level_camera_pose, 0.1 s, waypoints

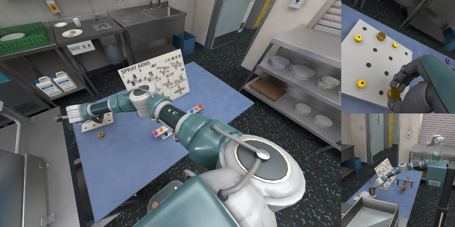R -431 591 377, 0 100 0, -24 0 97, 17, tips 14 29 125, 24 60 126, 6 61 125, -10 40 59, -21 40 54. Base. Head -35 54. Camera 651, 0 81 58, 100 0 0
R392648344500600500476500597017t500500500i500500500m500500500r500500500l500500500 B500500500 E500500

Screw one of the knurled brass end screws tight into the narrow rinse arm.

R402645347500600500470500595003t502511497i499495499m500496499r500501498l500500499 B500500499 E503499
